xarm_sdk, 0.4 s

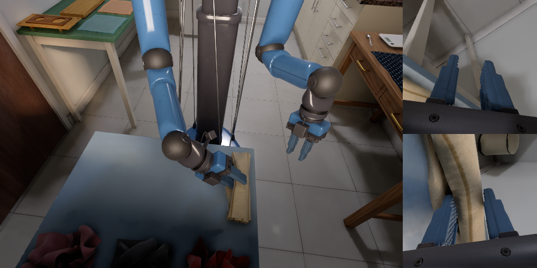R 473 112 150, 0 77 -64, 0 64 77, 36. L 377 286 197, 26 0 -97, 68 71 19, 30. Base. Camera 794 29 727, -65 -6 -76, -12 99 3
right.set_servo_cartesian([472.8, 112.2, 150.1, 129.7, -0.2, -180.0])
right.set_gripper_position(324)
left.set_servo_cartesian([377.4, 286.3, 197.4, 169.1, 10.6, 133.9])
left.set_gripper_position(270)
base.move(0.0, 0.0, 0.0)

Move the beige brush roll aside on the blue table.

right.set_servo_cartesian([472.4, 105.7, 152.7, 129.6, -0.2, -179.9])
right.set_gripper_position(379)
left.set_servo_cartesian([377.6, 286.4, 197.3, 169.2, 10.6, 133.9])
